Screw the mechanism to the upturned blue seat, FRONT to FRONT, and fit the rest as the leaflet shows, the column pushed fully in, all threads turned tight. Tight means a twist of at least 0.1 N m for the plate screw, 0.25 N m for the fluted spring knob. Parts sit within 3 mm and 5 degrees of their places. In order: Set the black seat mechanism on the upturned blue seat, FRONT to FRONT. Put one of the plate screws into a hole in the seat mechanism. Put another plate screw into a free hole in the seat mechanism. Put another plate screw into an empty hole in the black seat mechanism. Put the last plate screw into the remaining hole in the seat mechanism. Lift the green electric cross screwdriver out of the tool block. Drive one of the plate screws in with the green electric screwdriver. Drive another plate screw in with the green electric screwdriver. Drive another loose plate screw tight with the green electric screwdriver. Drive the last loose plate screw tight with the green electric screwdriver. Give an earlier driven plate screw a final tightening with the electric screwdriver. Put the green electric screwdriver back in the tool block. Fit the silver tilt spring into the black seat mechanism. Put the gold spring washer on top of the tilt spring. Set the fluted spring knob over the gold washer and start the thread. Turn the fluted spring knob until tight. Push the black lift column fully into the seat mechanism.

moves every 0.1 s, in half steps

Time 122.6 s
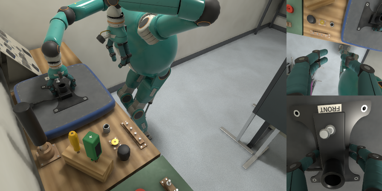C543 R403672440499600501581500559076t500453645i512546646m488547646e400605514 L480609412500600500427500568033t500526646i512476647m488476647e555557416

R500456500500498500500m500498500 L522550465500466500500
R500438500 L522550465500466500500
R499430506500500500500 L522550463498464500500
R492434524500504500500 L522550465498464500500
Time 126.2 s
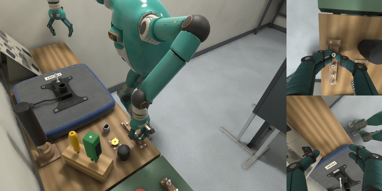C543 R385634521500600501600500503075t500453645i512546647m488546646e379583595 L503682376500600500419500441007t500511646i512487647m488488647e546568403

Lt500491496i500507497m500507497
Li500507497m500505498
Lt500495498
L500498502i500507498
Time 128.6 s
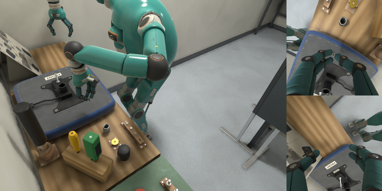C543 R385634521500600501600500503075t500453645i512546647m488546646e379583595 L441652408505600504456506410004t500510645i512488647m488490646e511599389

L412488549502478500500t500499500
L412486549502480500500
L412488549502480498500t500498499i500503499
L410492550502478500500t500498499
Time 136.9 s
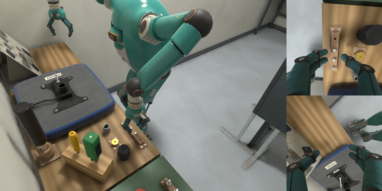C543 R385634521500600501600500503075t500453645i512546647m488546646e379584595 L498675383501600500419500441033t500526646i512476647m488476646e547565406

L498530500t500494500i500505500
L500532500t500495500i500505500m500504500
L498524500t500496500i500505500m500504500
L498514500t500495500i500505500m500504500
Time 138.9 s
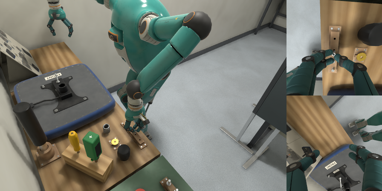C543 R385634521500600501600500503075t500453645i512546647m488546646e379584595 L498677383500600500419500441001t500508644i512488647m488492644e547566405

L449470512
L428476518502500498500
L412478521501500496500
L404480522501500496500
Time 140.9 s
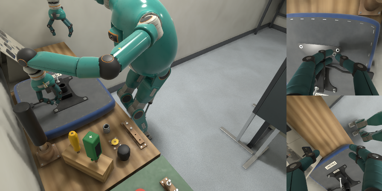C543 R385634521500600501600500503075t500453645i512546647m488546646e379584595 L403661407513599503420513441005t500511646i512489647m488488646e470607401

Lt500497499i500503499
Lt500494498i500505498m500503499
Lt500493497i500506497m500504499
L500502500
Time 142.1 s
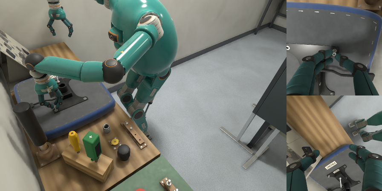C543 R385634521500600501600500503075t500453645i512546647m488546646e379584595 L402668407503600500420502441004t500510645i512489647m488490645e475610398

Lt500495498i500506498m500501500
Lt500495498
Lt500497499i500505498m500501500
Lt500498499
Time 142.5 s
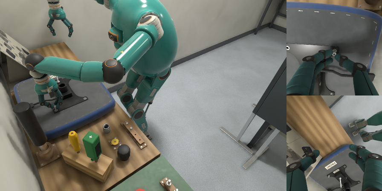C543 R385634521500600501600500503075t500453645i512546647m488546646e379584595 L402668407503600500420503441003t500510645i512489647m488490646e475610398

L498502500t500499500i500504499m500499501
L498506500i500503499
L500510500m500499500
L500510500m500499500
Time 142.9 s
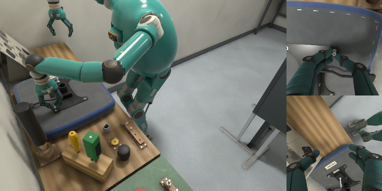C543 R385634521500600501600500503075t500453645i512546647m488546646e379584595 L402669407503600500420503441005t500511646i512489647m488489646e475611399

L500510500
L500512500
L500510500i500502499
L500506500
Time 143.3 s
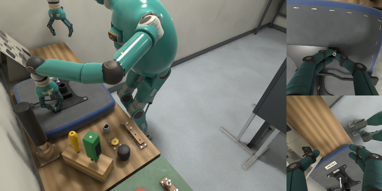C543 R385634521500600501600500503075t500453645i512546647m488546646e379584595 L402671407503600500420503441005t500511646i512489647m488489646e475612399

hold
Lt500499499
hold
hold
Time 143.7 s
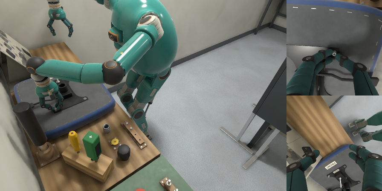C543 R385634521500600501600500503075t500453645i512546647m488546646e379584595 L402671407503600500420503441005t500511646i512489647m488489646e475612399

Lt500499500i500501500
Lt500501500i500499500m500499500
Lt500502500i500497500m500497500
Lt500504500i500496500m500496500
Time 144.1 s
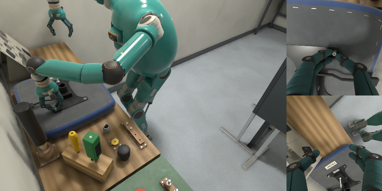C543 R385634521500600501600500503075t500453645i512546647m488546646e379584595 L402671407503600500420503441007t500512646i512488647m488488646e475612399

Lt500505500i500495500m500495500
L500498500t500512500i500489500m500488500
L500488500t500512500m500490500
L500476500
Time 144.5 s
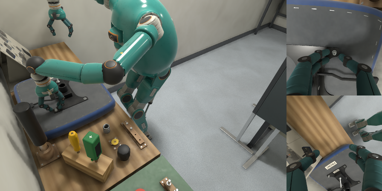C543 R385634521500600501600500503075t500453645i512546647m488546646e379584595 L402670407503600500420503441027t500522646i512479647m488478646e475611399

L500466500
L506462499
L535472493
L567490487
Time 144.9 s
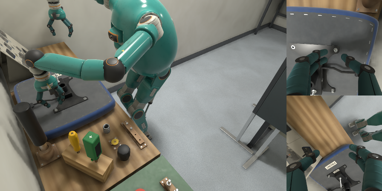C543 R385634521500600501600500503075t500453645i512546647m488546646e379584595 L405663407503600500420502441034t500526646i512476647m488475646e478608397

L590502481
L598508480502500502500
L602512479
L602512481500500500500
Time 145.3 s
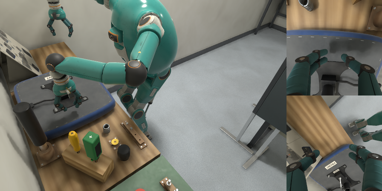C543 R385634521500600501600500503075t500453645i512546647m488546646e379584595 L426665403502600500420502440034t500526646i512476647m488475646e499605390

L600512481
L600512481500500500500
L602514479
L602514479
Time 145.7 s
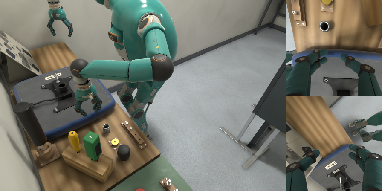C543 R385634521500600501600500503075t500453645i512546647m488546646e379584595 L446667399501600500420501441034t500526646i512476647m488475646e521596389

L600514481500500502500
L600514481
L600514479
L598514480
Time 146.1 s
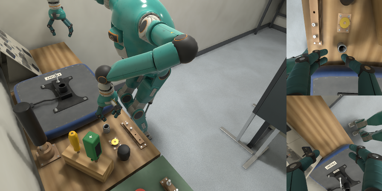C543 R385634521500600501600500503075t500453645i512546647m488546646e379584595 L471671394500600500420500441034t500526646i512476647m488475646e539580396

L590514483
L581512485500500500500
L565514488
L547514491e515480515
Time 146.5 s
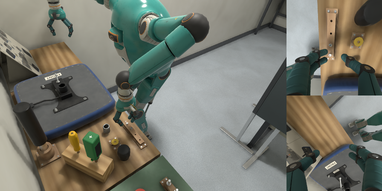C543 R385634521500600501600500503075t500453645i512546647m488546646e379584595 L489674391500600500419500441034t500526646i512476647m488475646e545567404

L526508495
L507502497
L502502500500500500500
hold
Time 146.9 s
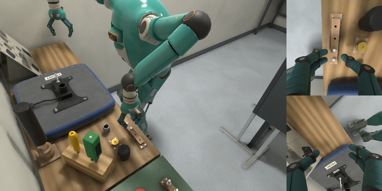C543 R385634521500600501600500503075t500453645i512546647m488546646e379584595 L493675390500600500419500441034t500526646i512476647m488475646e546566405

hold
L498516500t500495499i500505499m500504500
L498532500t500494499i500506499m500505500
L500532500500502500500t500495500
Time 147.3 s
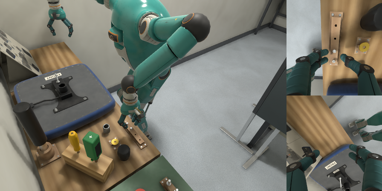C543 R385634521500600501600500503075t500453645i512546647m488546646e379584595 L493678390500600500419500441028t500523645i512479647m488478646e545568403

L500524498t500496500i500505500m500505500
L500516500t500496500i500504500m500505500
L500508500t500495500i500504500
L500504500t500496500i500505500m500505500
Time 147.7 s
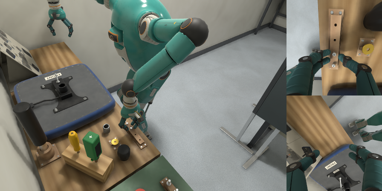C543 R385634521500600501600500503075t500453645i512546647m488546646e379584595 L493682390500600500419500442018t500518645i512484646m488483646e544571402

Lt500496500m500505500
Lt500495500i500504500m500505500
Li500504500m500504500
Lt500498499i500502499m500502499
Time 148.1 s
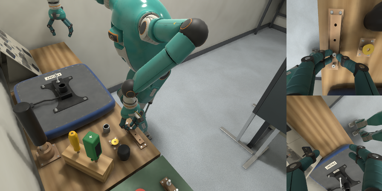C543 R385634521500600501600500503075t500453645i512546647m488546646e379584595 L493682390500600500419500441008t500513645i512488646m488488647e544571401

Lt500498500i500502500m500502500
Lt500497499i500502499m500502499
Lt500494498i500504499m500504499
L500498500t500492497i500506498m500505498
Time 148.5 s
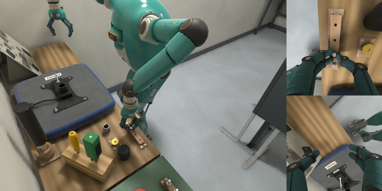C543 R385634521500600501600500503075t500453645i512546647m488546646e379584595 L493682390500600500419500441004t500511645i512489646m488491646e544571401

L500496500t500494497
L498490500t500495498i500508497m500503499
L498484500
L500476500
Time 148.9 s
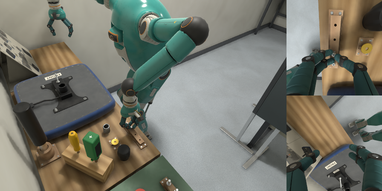C543 R385634521500600501600500503075t500453645i512546647m488546646e379584595 L493680390500600500419500441000t500509644i512489647m488495644e545569402

L498466502
L485460515t500496499
L467460531t500497499
L448464548500500498500i500507497
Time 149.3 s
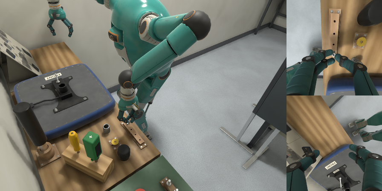C543 R385634521500600501600500503075t500453645i512546647m488546646e379584595 L489672393500600500419500441000t500509645i512489647m488495644e546566405

L434470559501500496500t500497499i500506498m500499501
L429476564t500498499i500505498
L427480567502500498500m500498501
L425482569501500496500t500499500i500504499
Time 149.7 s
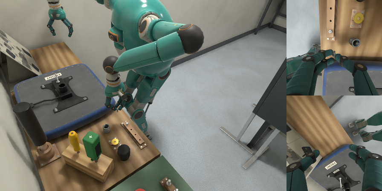C543 R385634521500600501600500503075t500453645i512546647m488546646e379584595 L474666407502600500419502441001t500510645i512489646m488494645e540577397

L423484567e425588457
L423488567502500498500
L423488569502500498500
L423488567501498496500i500503499m500499501
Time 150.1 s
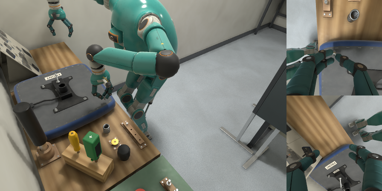C543 R385634521499600501600501503075t500453645i512546647m488546646e378584595 L456663423504600501419504441003t500511645i512489647m488493645e520596389

L423492567t500499500m500498501
L423494569502500498500
L423492569502500498500i500502499
L421492568502500498500t500499499
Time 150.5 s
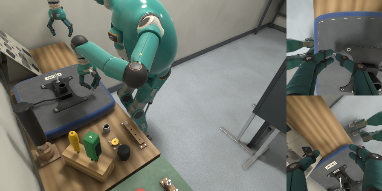C543 R385634521499600501600500503075t500453645i512546647m488546646e378584595 L439661438507600501420507441004t500511646i512489647m488492646e494609391

L423494567502500498500m500499500e394518540
L423496567501500496500e399506547
L423496567502500498500e404486551
L423500567502500498500t500497499i500503499m500501500e410486553
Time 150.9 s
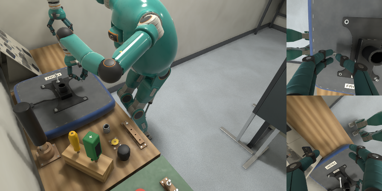C543 R385634521500600501600500503075t500453645i512546647m488546646e379583595 L422660453510599502420509441004t500512645i512489647m488491646e471610401

L423498565502500498500t500496498i500504498m500502499
L430498560502500498500t500495498m500503499
L439502552t500496499
L451504542502500500500t500496499i500505498
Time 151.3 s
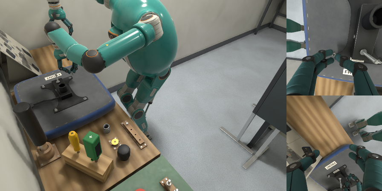C543 R385634521500600501600500503075t500453645i512546647m488546646e379583595 L406660466513599503420512441002t500510645i512489646m488493645e454609414

L463506531i500506498
L479506516t500497499i500505499
Lt500498499i500504499m500499500
Lt500499500
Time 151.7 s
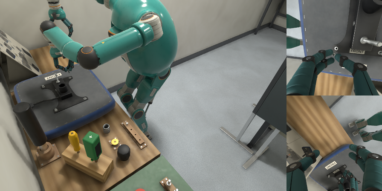C543 R385634521500600501600500503075t500453645i512546647m488546646e379583595 L401661471513599503420512441002t500510645i512489647m488494645e450610419

Li500503499m500498501
L500502500t500501500
L500514500497500505500m500498501
L500526500496500509500i500502499
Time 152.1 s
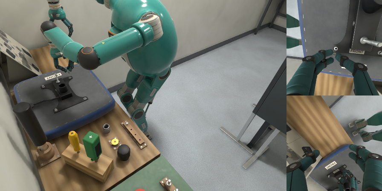C543 R385634521500600501600500503075t500453645i512546647m488546646e379583595 L401662470511599502420510441004t500512646i512489647m488492646e450610419

L502526500498500509500
L502524500497500507500t500498499i500502499
L500518498t500496499i500503499m500501500
L498510500t500495499i500504499
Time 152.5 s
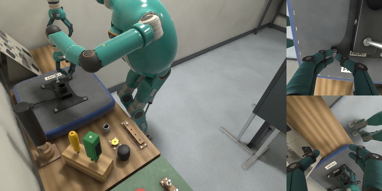C543 R385634521500600501600500503075t500453645i512546647m488546646e379583595 L401667470506600500420505441004t500511645i512490647m488491646e451613418

Lm500502499
Lt500497499
Lt500499499
Li500504498m500499500
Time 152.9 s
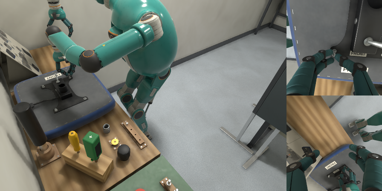C543 R385634521500600501600500503075t500453645i512546647m488546646e379583595 L401668470506600500420505441002t500510645i512489647m488493645e451613418

Li500503499
L500502500t500499500
L500504500
L500506500t500498500i500503499
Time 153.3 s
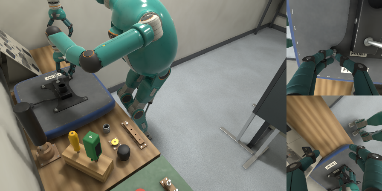C543 R385634521500600501600500503075t500453645i512546647m488546646e379583595 L401668470506600500420505441004t500511646i512489647m488492646e451613418

L500508500t500498499
L500512500
L502512498
L502510498i500502499
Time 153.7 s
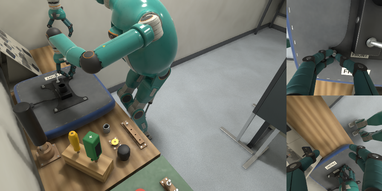C543 R385634521500600501600500503075t500453645i512546647m488546646e379583595 L401670470506600500420505441003t500511645i512489647m488492646e451614418

L500510500t500499500m500499501
hold
Li500503499
Lm500501500
